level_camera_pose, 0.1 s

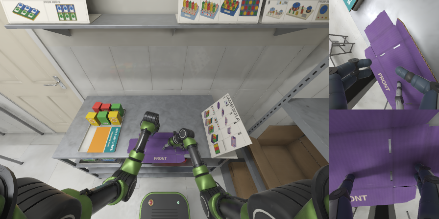R 67 894 354, 1 100 1, 100 -1 0, 126, tips 0 -76 145, 12 75 146, -12 75 146. L -114 800 394, -34 90 -28, 55 43 72, 46, tips 0 31 129, 12 -32 131, -12 -32 131. Base. Head 0 50. Camera 1749, 0 77 64, 100 0 0
R517723339501600501600499500126t500500500i500500500m500500500 L472700348466590472555543572046t500500500i500500500m500500500 B500500500 E500500

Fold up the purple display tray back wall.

R517727338503600500600497500119t500505502i500495502m500495502 L470699348466590472555543571048t500502500
